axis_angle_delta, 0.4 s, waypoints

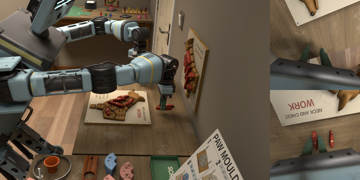R 664 -62 43, 0 0 -100, -6 100 0, 20. L 565 219 79, 0 0 -100, -84 54 0, 34. Camera 465 -1131 695, 6 88 -47, 100 -4 6

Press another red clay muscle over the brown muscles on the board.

right position: -5.0 -1.1 3.3; rotation: 0.00 0.01 -1.00 23.8; gripper: 0.0
left position: 0.0 0.0 0.0
